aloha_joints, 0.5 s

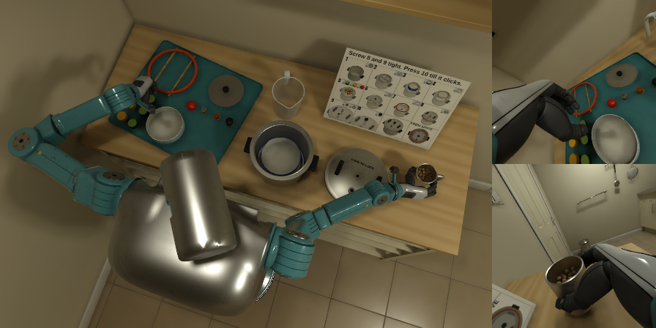R joints 22 0 50 76 -43 -23 104, 481 -624 81, 84 -30 -45, -33 -94 0, 62, tips 15 6 125, 20 83 125, 3 84 125. L joints 35 80 -33 133 52 -76 61, 408 351 251, 0 0 -100, -98 -18 0, 33, tips 15 -22 124, 22 -71 125, 4 -71 125. Torso joints 418. Base. Camera -42 -202 1395, 27 14 -95, 32 -95 -5
[0.609, 1.401, -0.575, 2.320, 0.903, -1.318, 1.061, 0.35, 0.015, -0.022, 0.124, 0.022, -0.071, 0.125, 0.004, -0.071, 0.125, 0.383, 0.003, 0.870, 1.331, -0.749, -0.399, 1.815, 0.64, 0.015, 0.006, 0.125, 0.020, 0.083, 0.125, 0.003, 0.084, 0.125, 0.418, 0.000, 0.000, 0.000]

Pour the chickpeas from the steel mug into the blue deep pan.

[0.608, 1.403, -0.576, 2.320, 0.903, -1.316, 1.061, 0.35, 0.016, -0.023, 0.124, 0.022, -0.071, 0.126, 0.004, -0.071, 0.126, 0.356, 0.013, 0.803, 1.491, -0.620, -0.551, 1.712, 0.49, 0.017, 0.039, 0.120, 0.020, 0.060, 0.121, 0.004, 0.071, 0.123, 0.419, 0.000, 0.000, 0.000]
